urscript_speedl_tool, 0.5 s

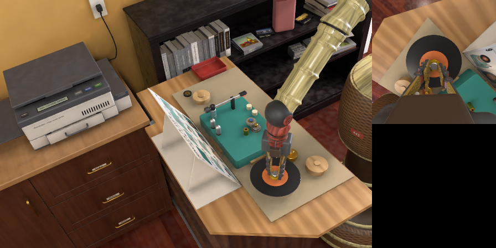R 167 1107 833, -1 100 -1, -95 -1 31, 22. Camera 1207, -9 71 70, 99 13 0

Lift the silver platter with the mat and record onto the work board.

speedl(in_tool([0.001, 0.001, 0.002, 0.00, 0.00, 0.00]), a=5)
rq_move(192)
